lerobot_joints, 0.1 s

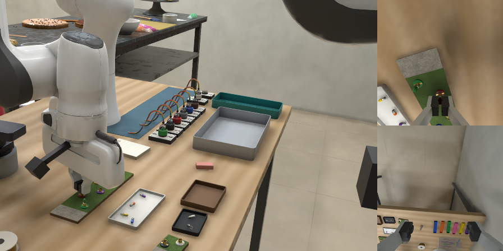R joints 0 20 0 105 0 55 0, 694 -360 241, 0 0 -100, 0 -100 0, 80. L joints 117 30 -40 144 65 22 85, 228 -35 30, -2 -4 -100, -91 41 0, 4. Camera 575 -658 444, -21 90 -37, 97 25 7
{"right_j1.pos": 0.1, "right_j2.pos": 20.0, "right_j3.pos": -0.1, "right_j4.pos": 105.4, "right_j5.pos": 0.0, "right_j6.pos": 54.6, "right_j7.pos": 0.0, "right_grip.pos": 100, "left_j1.pos": 116.8, "left_j2.pos": 30.1, "left_j3.pos": -39.7, "left_j4.pos": 143.6, "left_j5.pos": 64.9, "left_j6.pos": 22.4, "left_j7.pos": 84.7, "left_grip.pos": 5}

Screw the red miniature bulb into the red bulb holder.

{"right_j1.pos": 0.1, "right_j2.pos": 20.0, "right_j3.pos": -0.1, "right_j4.pos": 105.4, "right_j5.pos": 0.0, "right_j6.pos": 54.6, "right_j7.pos": 0.0, "right_grip.pos": 100, "left_j1.pos": 112.4, "left_j2.pos": 28.5, "left_j3.pos": -36.3, "left_j4.pos": 143.6, "left_j5.pos": 60.0, "left_j6.pos": 21.9, "left_j7.pos": 61.4, "left_grip.pos": 5}
